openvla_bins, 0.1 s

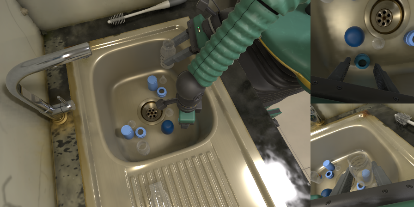R 42 -161 607, -75 30 59, -6 -92 39, 47. L 109 51 688, 9 37 93, 6 -93 36, 60. Camera 711, -3 -39 -92

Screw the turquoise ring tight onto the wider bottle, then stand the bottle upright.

128 128 128 128 128 128 92 129 131 134 128 128 128 132
